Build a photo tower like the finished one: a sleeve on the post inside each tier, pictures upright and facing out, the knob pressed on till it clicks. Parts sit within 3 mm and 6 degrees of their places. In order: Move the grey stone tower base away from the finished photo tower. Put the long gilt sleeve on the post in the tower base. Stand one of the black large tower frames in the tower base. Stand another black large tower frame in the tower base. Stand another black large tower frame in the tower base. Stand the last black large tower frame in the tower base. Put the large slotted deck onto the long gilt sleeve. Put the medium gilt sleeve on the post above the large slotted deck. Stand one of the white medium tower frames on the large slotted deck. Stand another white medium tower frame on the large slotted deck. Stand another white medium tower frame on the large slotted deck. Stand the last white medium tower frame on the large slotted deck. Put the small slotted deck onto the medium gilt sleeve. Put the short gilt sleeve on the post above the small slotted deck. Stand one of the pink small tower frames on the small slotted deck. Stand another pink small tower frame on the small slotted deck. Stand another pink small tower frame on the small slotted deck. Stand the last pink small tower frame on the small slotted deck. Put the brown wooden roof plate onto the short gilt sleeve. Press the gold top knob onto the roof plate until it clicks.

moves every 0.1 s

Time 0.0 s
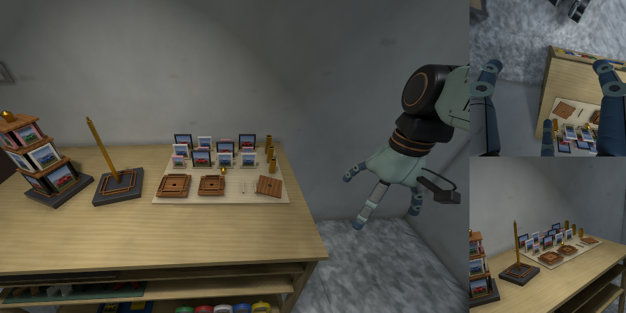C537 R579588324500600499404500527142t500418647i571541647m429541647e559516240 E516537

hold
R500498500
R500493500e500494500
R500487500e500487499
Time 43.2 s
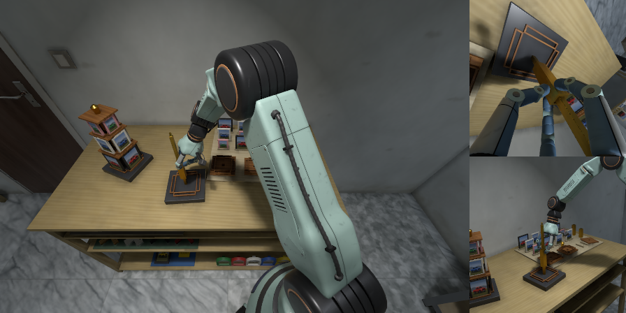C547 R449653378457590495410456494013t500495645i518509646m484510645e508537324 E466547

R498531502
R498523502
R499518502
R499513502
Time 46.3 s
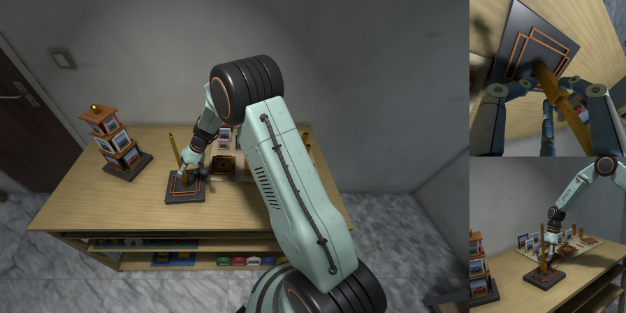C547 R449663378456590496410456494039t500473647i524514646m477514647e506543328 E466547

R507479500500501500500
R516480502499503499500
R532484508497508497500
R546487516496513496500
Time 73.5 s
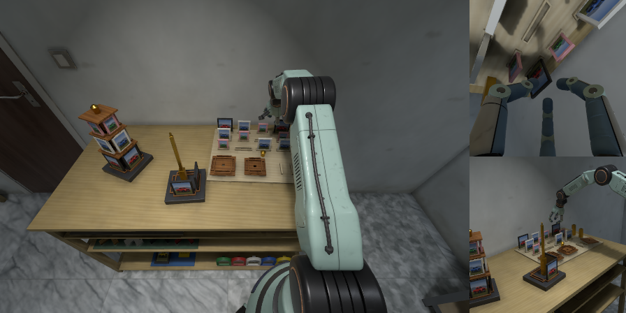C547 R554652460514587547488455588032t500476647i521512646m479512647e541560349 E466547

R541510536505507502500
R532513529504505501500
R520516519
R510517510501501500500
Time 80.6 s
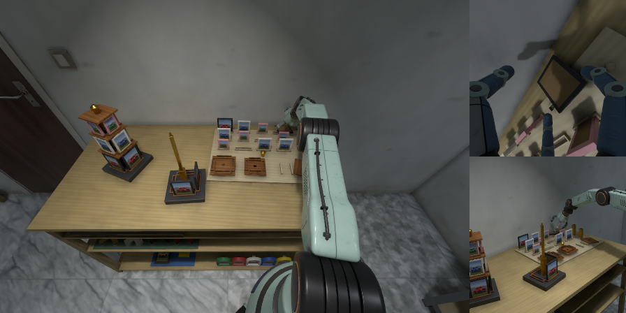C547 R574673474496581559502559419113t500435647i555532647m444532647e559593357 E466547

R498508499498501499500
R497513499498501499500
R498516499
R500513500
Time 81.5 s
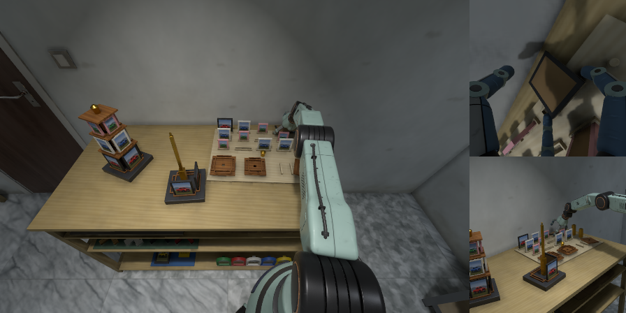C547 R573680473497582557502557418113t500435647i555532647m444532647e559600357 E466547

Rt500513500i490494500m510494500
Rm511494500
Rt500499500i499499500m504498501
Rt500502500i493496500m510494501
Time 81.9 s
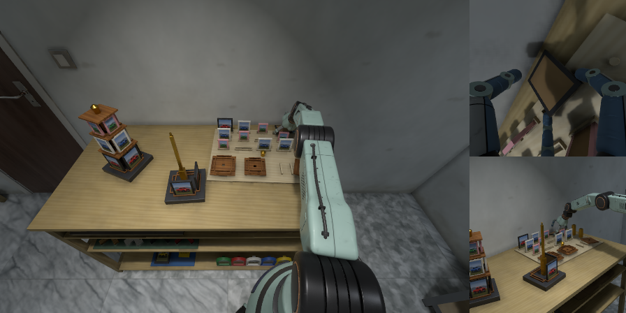C547 R573680473497582557502557418096t500446647i548527647m448530646e559600357 E466547

Rt500509499i484491499m519489500
Rt500517498i477488497m526486498
hold
Rt500495500i499504500m507499500
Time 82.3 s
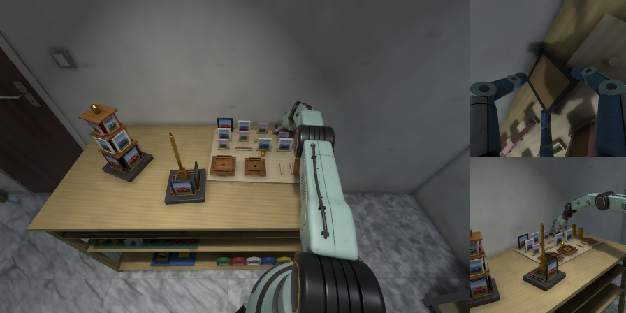C547 R573680473497582557502557418082t500459646i547520647m451523647e559600357 E466547

Rt500490501i497507500m505502500
Rm506502499
Ri495504499m508502499
Ri493502499
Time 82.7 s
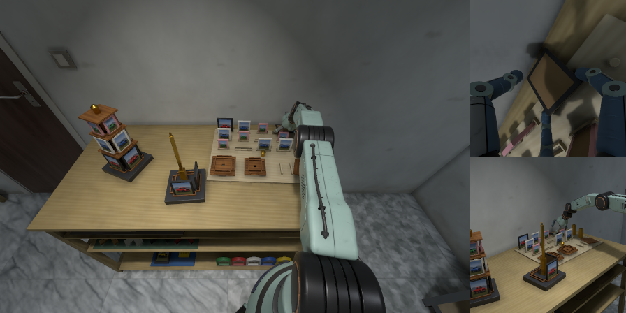C547 R573680473497582557502557418092t500449647i549527647m451526646e559600357 E466547

Rm509501500
Ri491500500m509500500
Ri490499500m510500500
Ri489498500m511500500
Ri488497500
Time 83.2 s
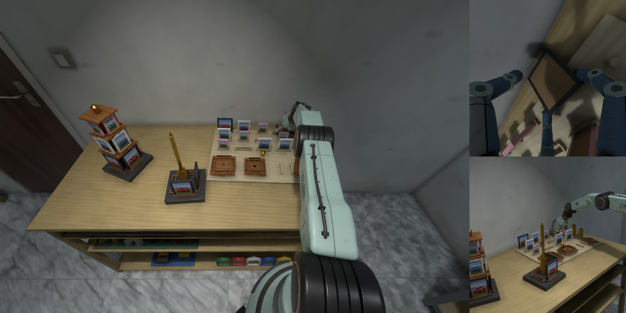C547 R573680473497582557501557418093t500449647i549529646m452527646e559600357 E466547

Ri487496500m512499500
Rm513499500
R500499500i486496500
R500497500i485496500m514499500
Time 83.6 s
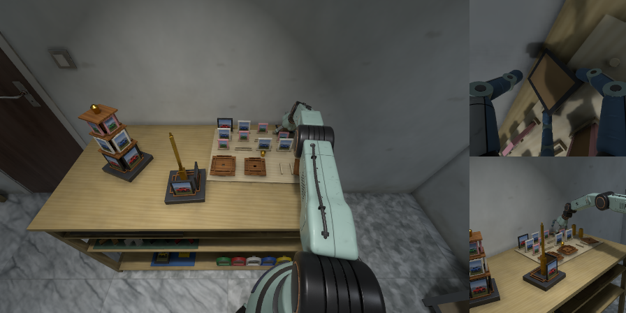C547 R573680473497582557501557418093t500449647i549528646m452527646e559600357 E466547

R500495500i484496500m515498499
R500492500i484495500m516498499
R500489500i483496500m517497499
R500487500i483496499
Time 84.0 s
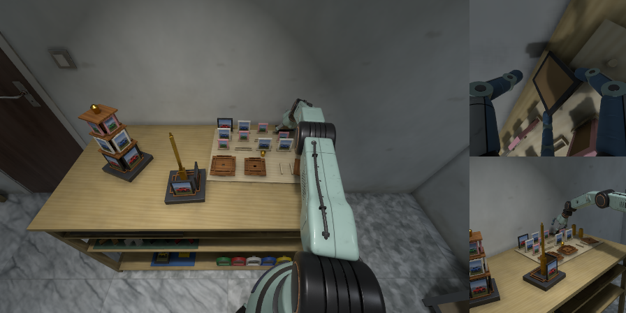C547 R573676473497582557502557418092t500449647i548526647m452528647e558597357 E466547

R500487500i482496499m518497499
R500486500i481496499m519496499
R500486500
R500486500i480496498m520496498
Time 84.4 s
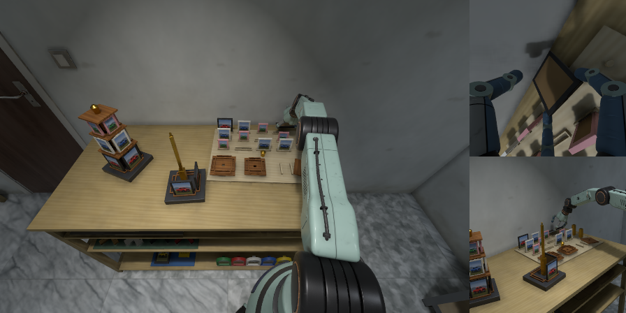C547 R573670474497582557501557418092t500449647i548526647m452527647e558592357 E466547

R500486500m521495498
R500487500i479496498
R500486500i478496498m522495498
R500486500i478496497m523495497
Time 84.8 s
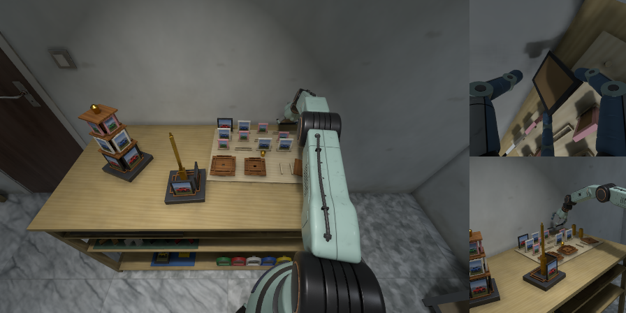C547 R573664473498582557502557418092t500449647i548526647m452527647e558588356 E466547

R500486499i477496497m523494497
R500486500m524494497
R500488500i476496497m525494497
R500491500i475496496
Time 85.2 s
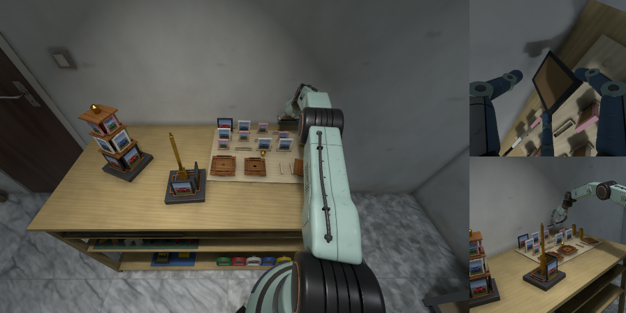C547 R573659473498582557502557418091t500449647i548526647m452526646e558584356 E466547

R500493500m526494497
R500496500i474495496m527494497
R500498500
Ri473496496m528494496
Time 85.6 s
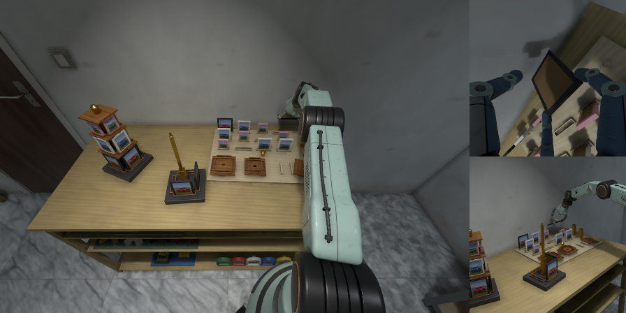C547 R573657473498582557502557418091t500449647i548526646m452526646e558583355 E466547

Rm529494496
Ri472496496
R500499500m530494496
R500494500i471495495m531494496
R499488498m531494495
R498482489499500500500i470495495m532494495
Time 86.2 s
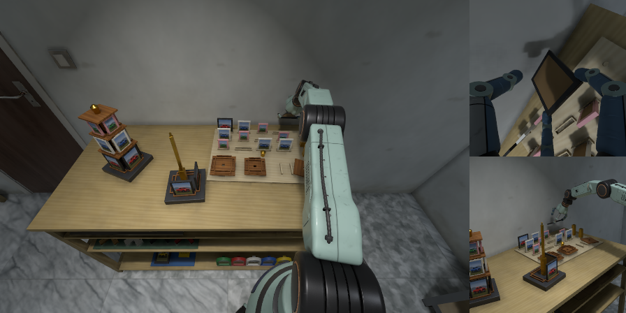C547 R573656473497582557501557418091t500449647i548526646m452526646e558581355 E466547

R497478480498499499500
R496478469496499498500i469495495m533494495
R494481462494498498500i469495494
R493484458491497497500i468495494m534494494
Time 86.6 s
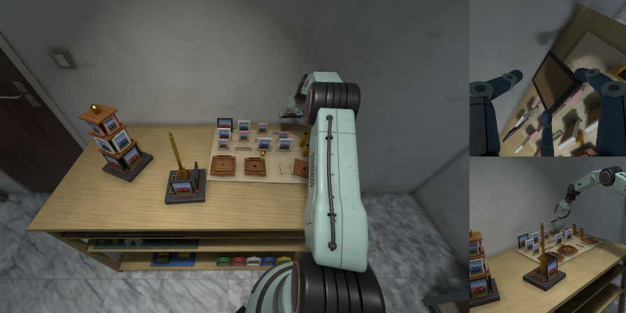C547 R571646461498585553504553415091t500449647i548526646m452526646e555561348 E466547

R492487457489497496500m535494494
R492489457486496495500i467495494
R492491458483495494500m536494494
R492495458480493494500i466495493
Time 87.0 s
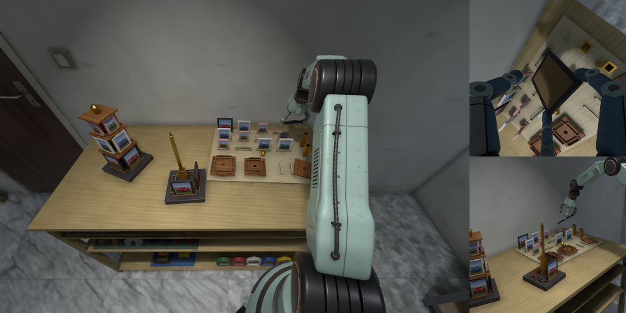C547 R568641442502593536513536407091t500449647i548526646m452526646e552547341 E466547

R491499458478492494500m537494493
R491504460477492494500i465495493
R491508462476492494500m538494493
R491512463476492495500i464495493
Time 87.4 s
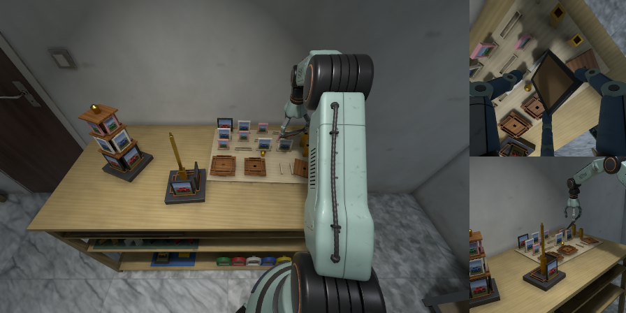C547 R564642423508600505526503404091t500449647i548526646m452526646e548546340 E466547

R491516462476492495500i464495492m539493492
R492517462477492496500i463495492
R492518461478493498500m540493492
R493518460481494498500i462495492
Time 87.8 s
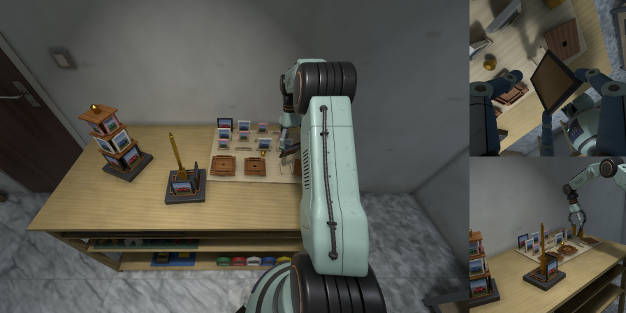C547 R561649405515595474536470412091t500449647i548526646m452526646e545551344 E466547

R493519460484495499500m541493491
R493519460487497499500i461495491
R494520460490497499500m542493491
R494522464493498500500i460495491
